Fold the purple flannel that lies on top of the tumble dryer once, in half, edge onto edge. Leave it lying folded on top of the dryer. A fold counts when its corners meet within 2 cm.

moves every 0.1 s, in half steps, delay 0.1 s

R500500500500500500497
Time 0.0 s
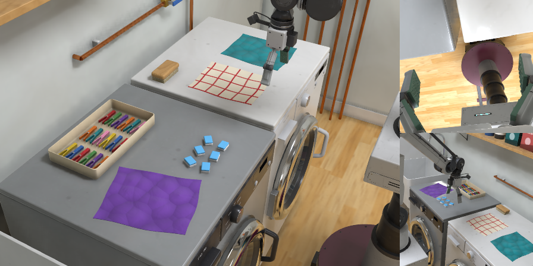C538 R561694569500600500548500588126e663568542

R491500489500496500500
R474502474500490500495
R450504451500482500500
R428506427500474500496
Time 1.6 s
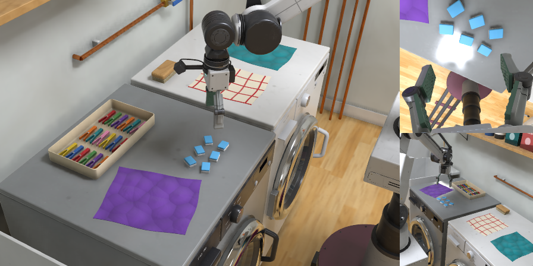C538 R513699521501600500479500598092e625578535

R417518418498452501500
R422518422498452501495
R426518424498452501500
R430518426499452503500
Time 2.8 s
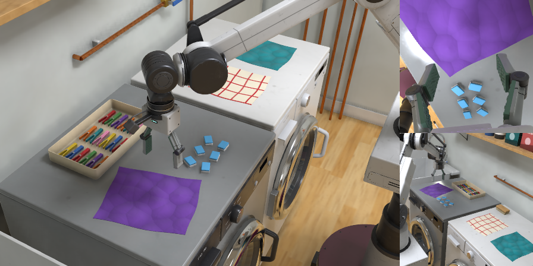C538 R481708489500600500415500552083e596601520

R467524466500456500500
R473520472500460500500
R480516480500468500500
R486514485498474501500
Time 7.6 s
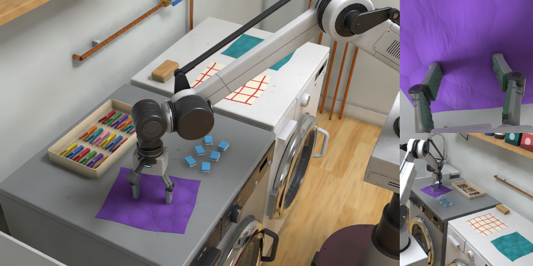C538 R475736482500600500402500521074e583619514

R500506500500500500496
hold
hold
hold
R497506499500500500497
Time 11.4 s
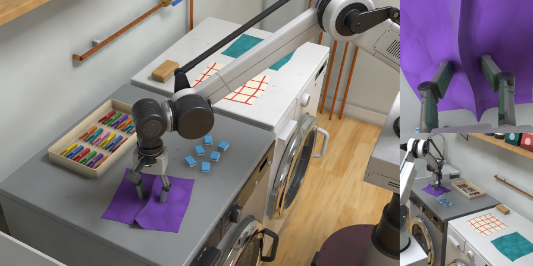C538 R475735482500600500402500521044e583618514

R500498500500500500463
hold
hold
hold
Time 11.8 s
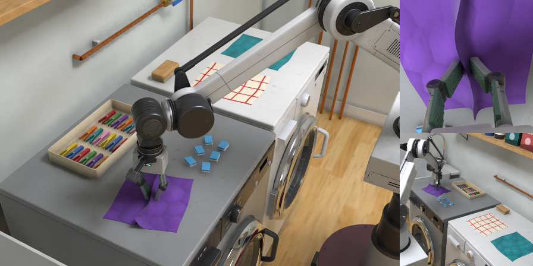C538 R475735482500600500402500521004e583618514

hold
R500498500
R499490498
R500480500
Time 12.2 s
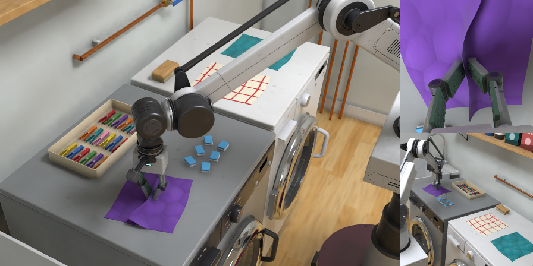C538 R475735482500600500402500521003e583618514

R500464500
R500452500
R500452500
R500460500
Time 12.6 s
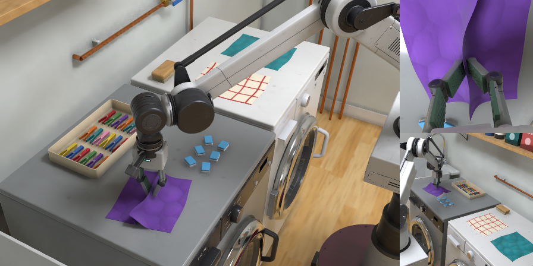C538 R475730482500600500402500521003e585616514

R500476500
R500488500
hold
hold
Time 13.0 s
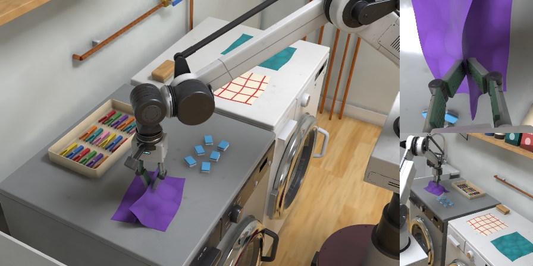C538 R475725482500600500402500521003e586613515

hold
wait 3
R503482498
R510460494
R526434486
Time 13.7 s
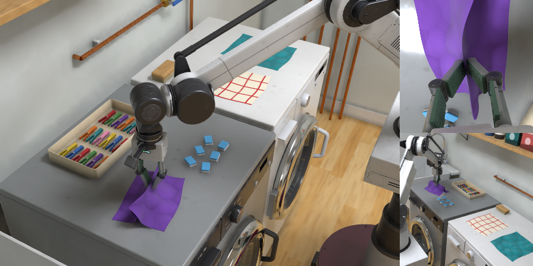C538 R475724482500600500402500521003e586613515

R543418478
R564420467500506500500
R580430459500512500500
R592454451500518500500
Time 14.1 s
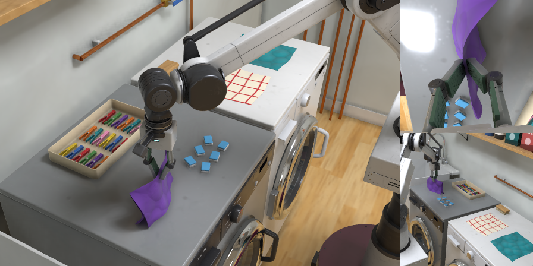C538 R483712478500600500402500522003e593605515

R601476446500522500500
R605490445499526498500
R608498443499526498500
R608498443499524498500
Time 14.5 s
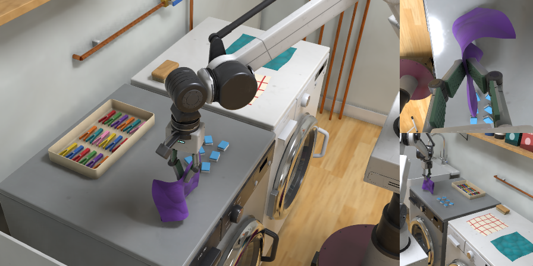C538 R496707471499600500405499532003e604595513

R608502443501522497500
R607510444501516497500
R603522446499512498500
R589548453
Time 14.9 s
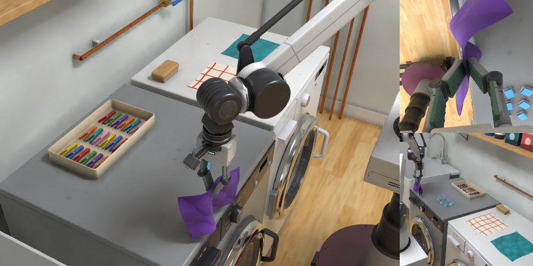C538 R514707462500600500410500544003e614589511

R569572463
R530590484
R490594504501500497500
R458580524495500489500
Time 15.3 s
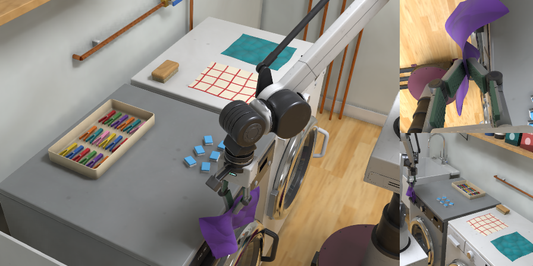C538 R526719456500600499411500546003e616588507

R439560534489500479500
R429540538484500470500
R427526539482500464500
R426520540481500462500
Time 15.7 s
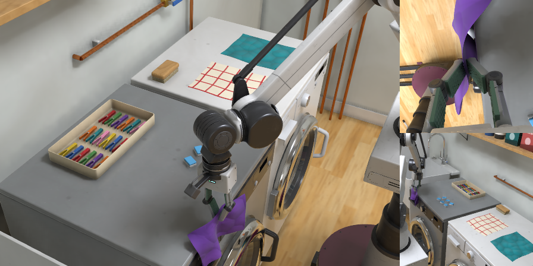C538 R517729461511599494412513546003e604597507

R424516541480500461500
R417514545480500465500
R410512548482500469500
R410510548487502475500
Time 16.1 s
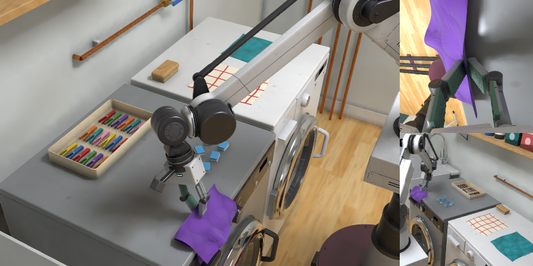C538 R506731466529594485416533543003e589611511

R416510546489502483500
R426508540494500490500
R439506534496500493500
R452504525
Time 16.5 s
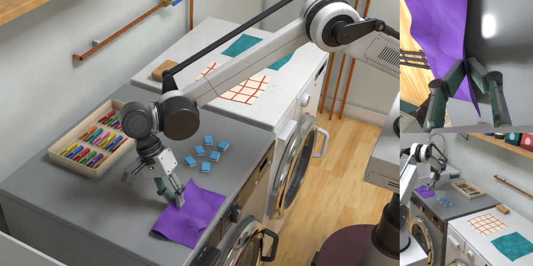C538 R491733474541589478421546541003e578626515

R465502520
R477500512
hold
hold
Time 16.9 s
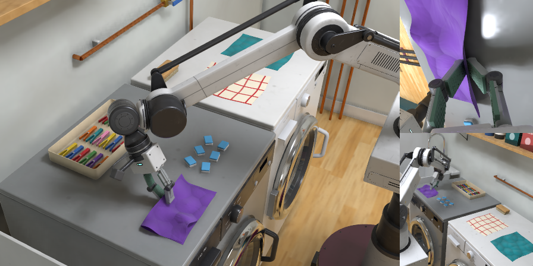C538 R485733477542588478422547541003e574633517

hold
hold
R500500500500500500513
R498498501500500500527
R497496502
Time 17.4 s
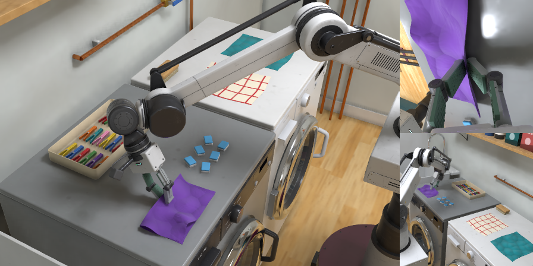C538 R485733477542588478422547541007e574633517

R493494504
R492486505502500503500
R490474504505500508500
R492452503509500518500
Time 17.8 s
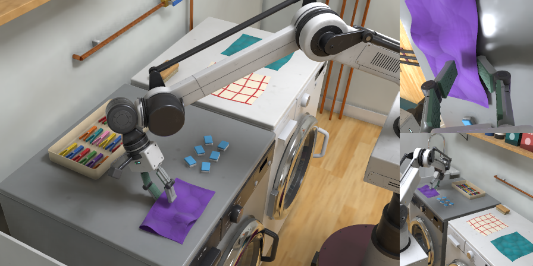C538 R484732478541588478422547541031e574633517

R497432499513500525511
R516410492515500531500
R538398481517500534520
R562400468517500534500
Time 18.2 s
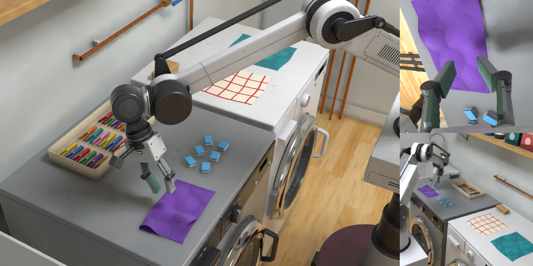C538 R483723478531594484417535544039e580622517

R584412456518500531507
R598430450515500528500
R608446443513500525506
R614458440511500521500
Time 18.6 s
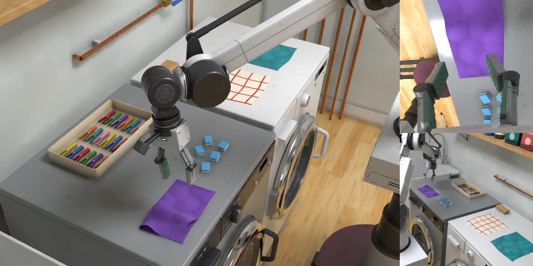C538 R495708472513599493413515546058e597601514

R614470440509500518500
R600480449507500512500
R580488459505500508500
R549494473
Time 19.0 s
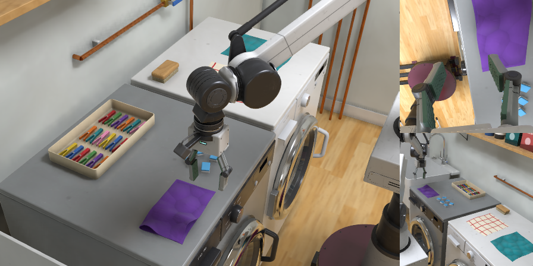C538 R511703464503600498412504546063e614588512

R525498487501500502503
hold
hold
hold
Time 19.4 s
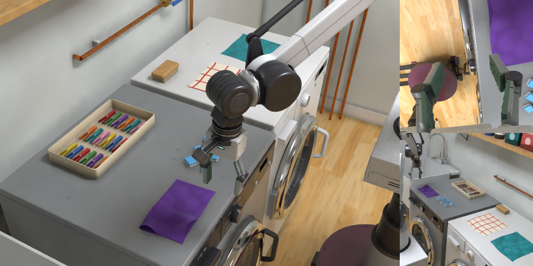C538 R519702459500600500411500547066e619585512

hold
hold
hold
hold
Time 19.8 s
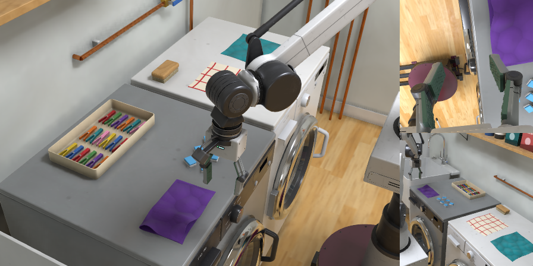C538 R519702459500600500411500547066e619585512

hold
hold
hold
hold
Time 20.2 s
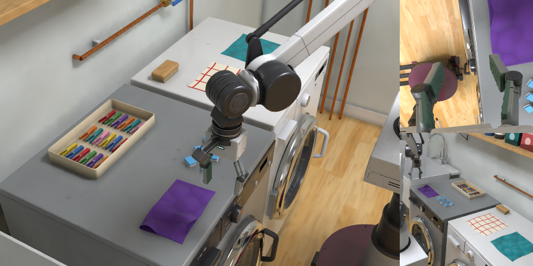C538 R519702459500600500411500547066e619585512

done
